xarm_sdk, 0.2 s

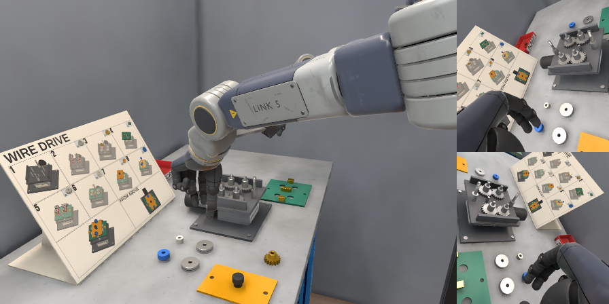R 436 -272 176, 1 0 -100, 71 71 1, 22, tips 15 29 124, 23 66 125, 6 65 125, -10 40 66, -22 39 59. L 441 266 177, 1 0 -100, -71 70 -1, 38, tips 15 -20 124, 24 -73 126, 7 -73 125, -10 -40 66, -21 -39 60. Base. Camera 191 797 486, 34 -88 -33, -94 -35 0
right.set_servo_cartesian([436.0, -271.6, 176.2, 179.6, 0.3, 135.0])
right.set_gripper_position(191)
right.move_thumb(15.2, 28.8, 124.1)
right.move_index(23.4, 65.7, 125.2)
right.move_middle(6.4, 65.2, 125.5)
right.move_ring(-9.8, 39.8, 65.6)
right.move_little(-21.6, 39.1, 59.5)
left.set_servo_cartesian([440.8, 265.5, 177.3, -179.5, 0.6, -134.8])
left.set_gripper_position(338)
left.move_thumb(14.9, -20.2, 124.4)
left.move_index(24.1, -73.4, 125.6)
left.move_middle(6.6, -73.3, 125.5)
left.move_ring(-10.1, -40.3, 65.8)
left.move_little(-21.0, -39.2, 59.5)
base.move(0.0, 0.0, 0.0)

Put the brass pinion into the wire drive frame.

right.set_servo_cartesian([444.5, -270.0, 172.6, 180.1, 0.0, 135.1])
right.set_gripper_position(189)
right.move_thumb(15.3, 28.7, 124.1)
right.move_middle(6.4, 64.9, 125.5)
right.move_ring(-9.9, 39.9, 65.2)
right.move_little(-21.1, 39.2, 58.8)
left.set_servo_cartesian([449.4, 266.3, 172.9, -179.8, 0.1, -134.8])
left.move_thumb(14.9, -20.0, 124.4)
left.move_ring(-10.2, -40.3, 65.8)
left.move_little(-21.4, -39.2, 59.0)
base.move(-1.0, -0.1, -0.1)
